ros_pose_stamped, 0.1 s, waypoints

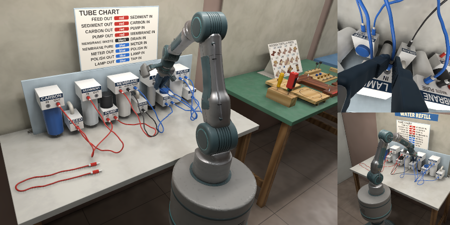R 624 29 205, 44 11 -89, -24 97 0, 10. Base. Camera -648 506 796, 80 -35 -49, -37 -93 6
pose: {position: {x: 0.6241, y: 0.0286, z: 0.2054}, orientation: {x: -0.118, y: 0.965, z: 0.029, w: 0.231}}
gripper: {position: 0.0103}
base: {forward: 0.0000, left: 0.0000, turn_left: 0.000}

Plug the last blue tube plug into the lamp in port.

pose: {position: {x: 0.6319, y: 0.0311, z: 0.2057}, orientation: {x: -0.118, y: 0.965, z: 0.029, w: 0.232}}
gripper: {position: 0.0055}
base: {forward: 0.0002, left: -0.0007, turn_left: 0.000}
